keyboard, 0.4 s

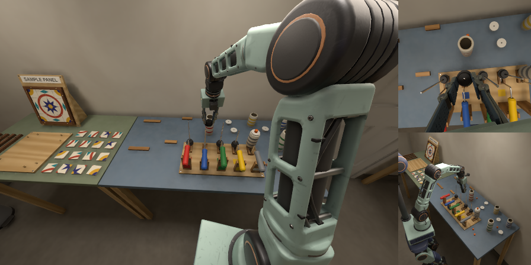R 53 455 541, -2 98 21, 99 0 11, 35. Base. Camera 675, 0 72 70, 100 0 0

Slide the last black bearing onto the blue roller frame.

> a14 s16 q4 x11
